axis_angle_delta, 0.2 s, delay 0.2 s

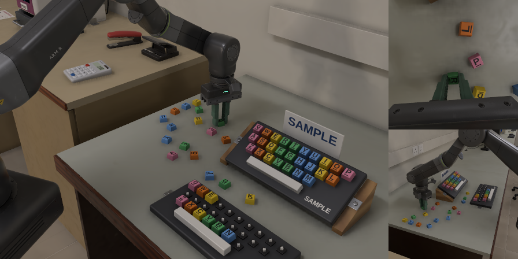R 653 -332 15, 0 0 -100, -73 69 0, 20. Base. Camera -381 -640 654, 79 30 -53, 35 -94 0

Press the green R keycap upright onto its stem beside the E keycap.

position: -1.1 0.0 3.5; rotation: 0.00 -0.01 1.00 5.5; gripper: 0.0
